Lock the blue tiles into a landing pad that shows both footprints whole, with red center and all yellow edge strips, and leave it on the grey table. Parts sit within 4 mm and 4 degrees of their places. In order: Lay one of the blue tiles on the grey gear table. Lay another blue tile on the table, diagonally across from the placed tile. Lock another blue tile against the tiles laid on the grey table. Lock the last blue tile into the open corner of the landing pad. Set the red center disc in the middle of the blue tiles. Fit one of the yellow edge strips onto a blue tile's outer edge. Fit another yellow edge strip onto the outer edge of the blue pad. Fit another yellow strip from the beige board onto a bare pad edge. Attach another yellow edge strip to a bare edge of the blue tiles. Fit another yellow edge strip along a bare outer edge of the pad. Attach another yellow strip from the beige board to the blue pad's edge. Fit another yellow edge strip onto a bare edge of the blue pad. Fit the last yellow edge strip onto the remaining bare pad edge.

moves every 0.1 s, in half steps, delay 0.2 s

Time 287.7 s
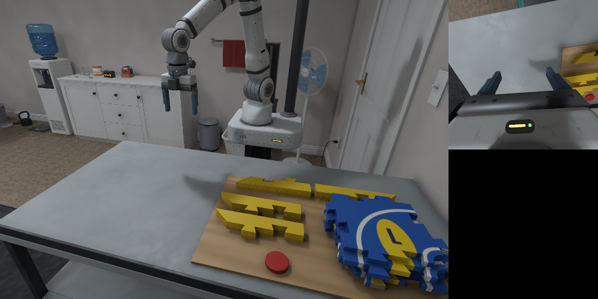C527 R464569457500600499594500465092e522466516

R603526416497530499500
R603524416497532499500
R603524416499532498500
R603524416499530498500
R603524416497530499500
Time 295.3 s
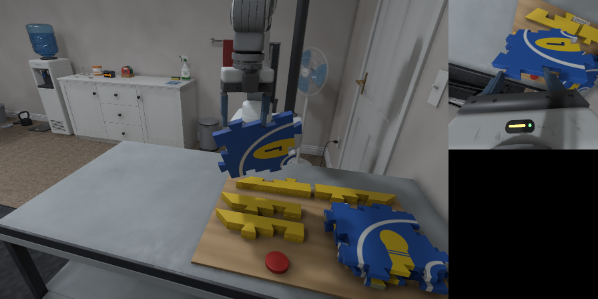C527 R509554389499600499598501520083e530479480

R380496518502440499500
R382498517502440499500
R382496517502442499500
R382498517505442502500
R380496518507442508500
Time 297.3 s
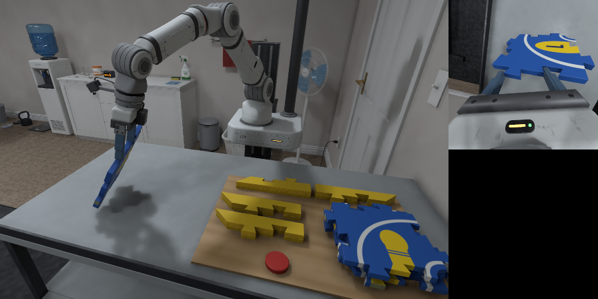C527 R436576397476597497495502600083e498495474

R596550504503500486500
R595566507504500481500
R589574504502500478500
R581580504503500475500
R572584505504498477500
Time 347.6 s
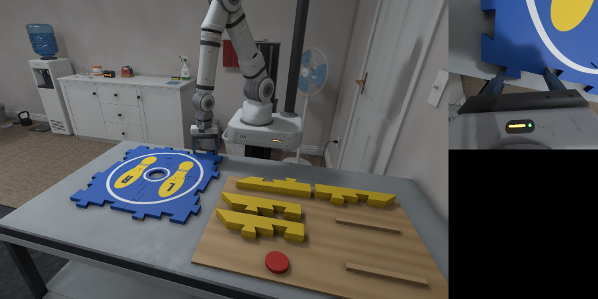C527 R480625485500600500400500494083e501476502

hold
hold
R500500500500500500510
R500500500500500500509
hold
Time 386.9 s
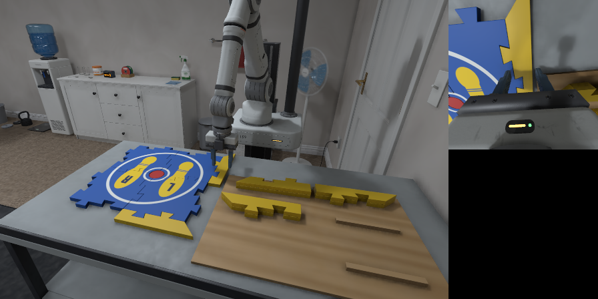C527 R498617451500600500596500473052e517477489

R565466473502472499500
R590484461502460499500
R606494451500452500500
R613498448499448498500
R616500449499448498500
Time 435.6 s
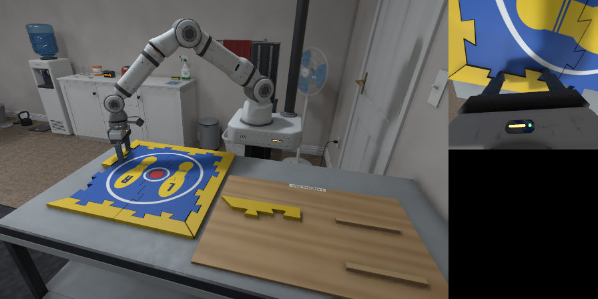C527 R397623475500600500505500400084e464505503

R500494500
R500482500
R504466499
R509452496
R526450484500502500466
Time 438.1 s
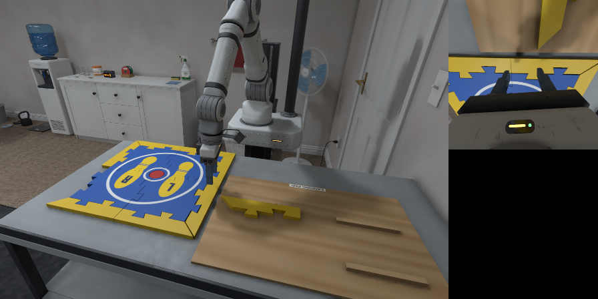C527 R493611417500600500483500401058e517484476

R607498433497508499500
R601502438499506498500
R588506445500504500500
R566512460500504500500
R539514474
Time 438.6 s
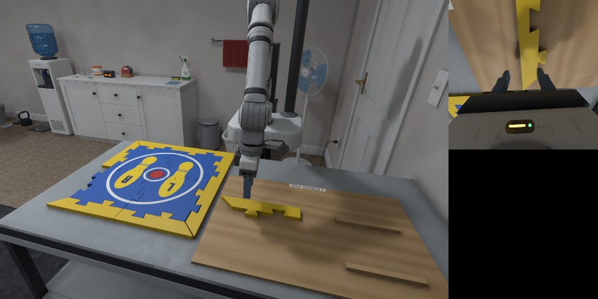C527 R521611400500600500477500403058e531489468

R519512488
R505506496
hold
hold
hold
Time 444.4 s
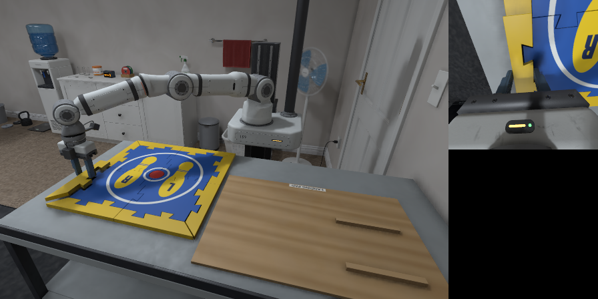C527 R377619433500600500596500473043e456549482

R502504493
R502508493
R501510497500498500500
R501512502
R500510500
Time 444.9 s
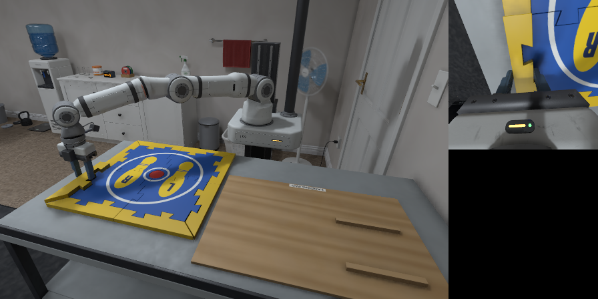C527 R378621432500600500596500473043e456551482

R500506500
hold
hold
R500498500498500501510
R500498500500500500509
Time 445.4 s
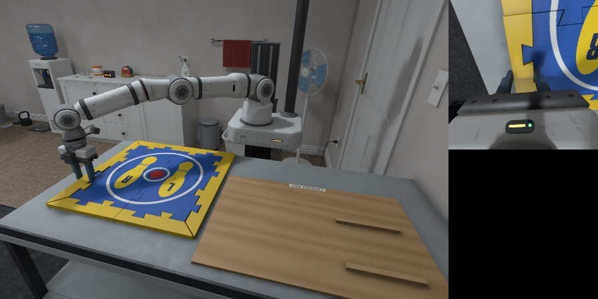C527 R378623432500600500596500473043e456553482

hold
hold
R500498500
R501486502
R502476499498500501470
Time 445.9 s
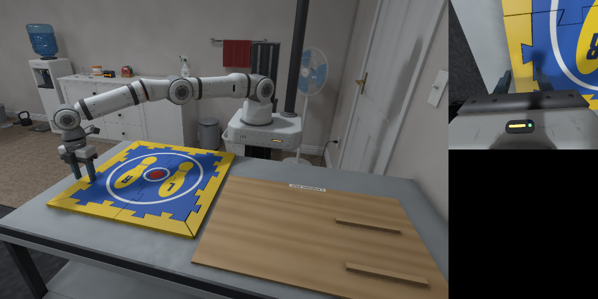C527 R378623432500600500596500473052e456553482

R510466498498496501500
R523466493500490500500
R549474483502478499500
R577488471500466500500
R602496463500456500500
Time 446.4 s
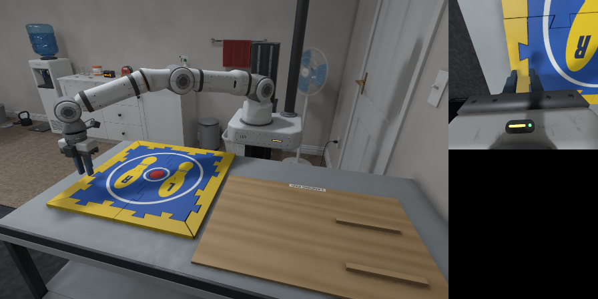C527 R381616431500600500598500478022e457543482

R614498461500450500500
R619500459500448500500
R620500456500448500500
R621500458501448497500
R621500458501446497500
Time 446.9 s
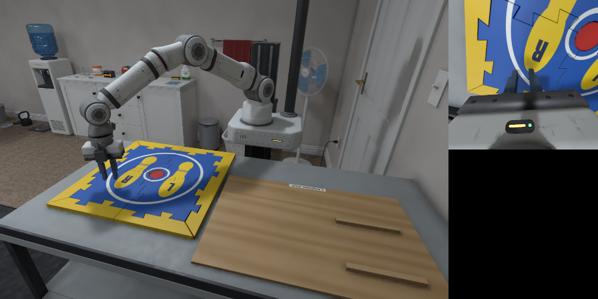C527 R408615422499600499598501519022e471518477

R618500457500446500500
R620500456500448500500
R620500456501448497500
R618500457501448497500
R618500457500448500500
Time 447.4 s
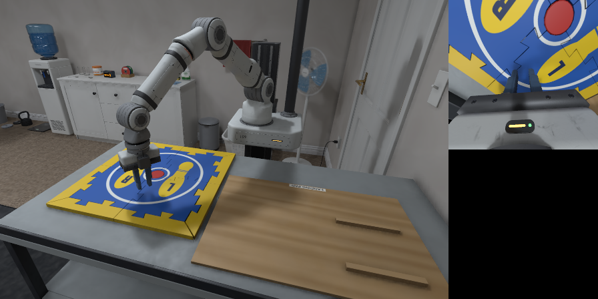C527 R440616411499600500578501563022e487505472

R618498457500448500500
R613498459499450498500
R600500464499456498500
R577506473499466498500
R555510481500476500500
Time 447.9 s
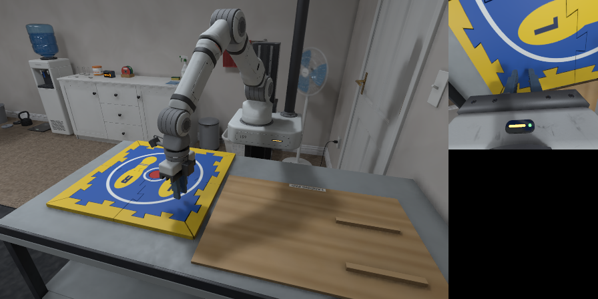C527 R470615400500600500542500591022e503500466

R528518489500486500500
R509524496
R500524500
R498522501
R500518500
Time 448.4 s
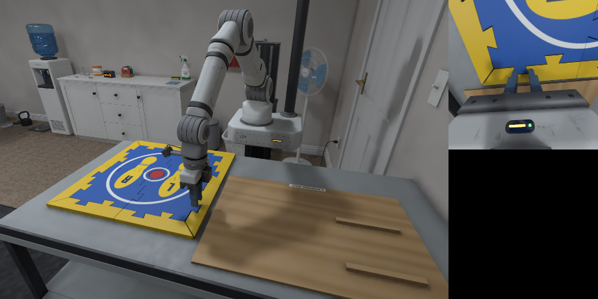C527 R480620396499600500527500596022e509501463

R500516500
hold
R501504502500500500528
R500498500
R500490500
R500478500
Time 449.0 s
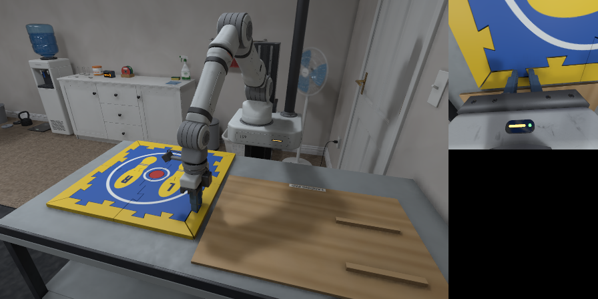C527 R480623396500600500527500596022e508503461

R501468502
R498470501
R498478501
R500490500
hold
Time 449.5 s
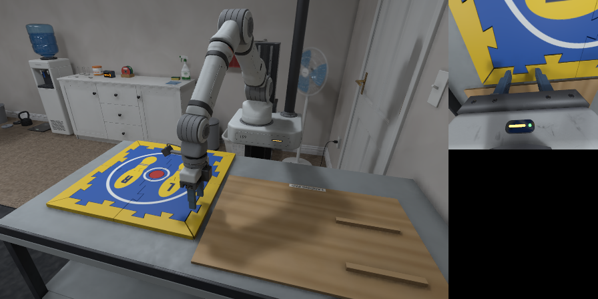C527 R480618396500600500527501596050e509500463

hold
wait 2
R500488500
R500476500
R501458502
R502444506502500499540
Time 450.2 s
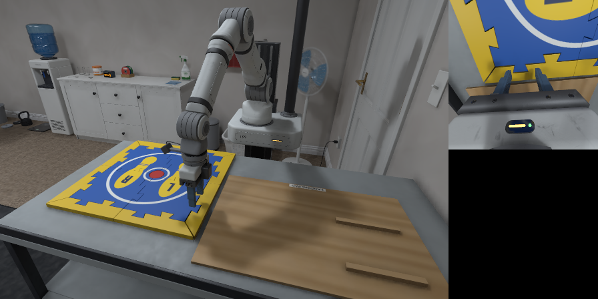C527 R480616396500600500527500596050e509499464

R511424513502500499540
R524412523500498500540
R542414542500496500540
R553424555500494500540
R553440555500494500540
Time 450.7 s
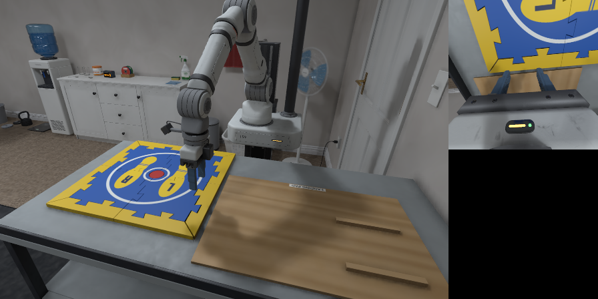C527 R482600399500600500527500596061e513490471

R546454547500494500500
R532470533
R519482521
R508492510
hold
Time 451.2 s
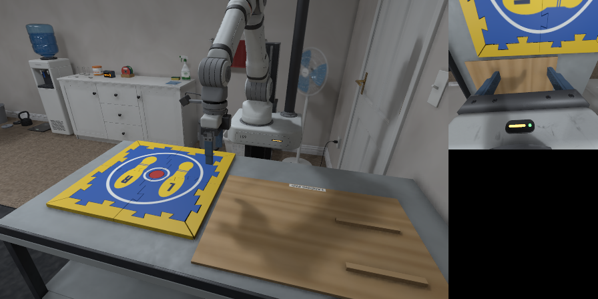C527 R494585411499600499522501598106e522477486

hold
hold
hold
hold
hold
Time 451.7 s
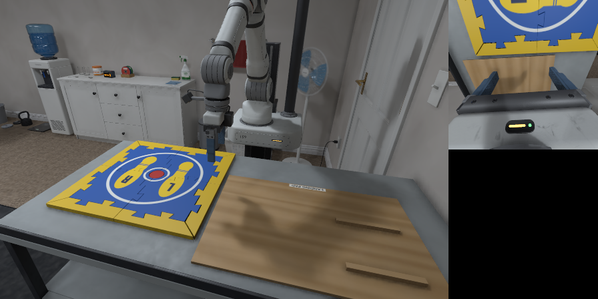C527 R495584412500600500522500598110e523476487

hold
hold
hold
hold
hold
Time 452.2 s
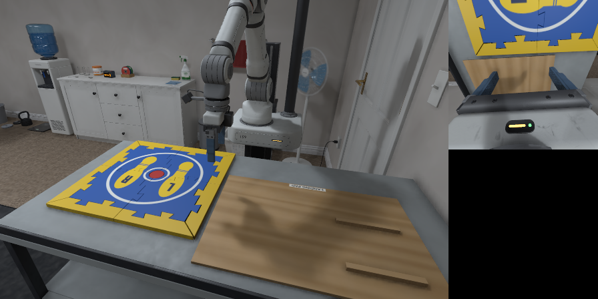C527 R495584412500600500522500597110e523476487

done
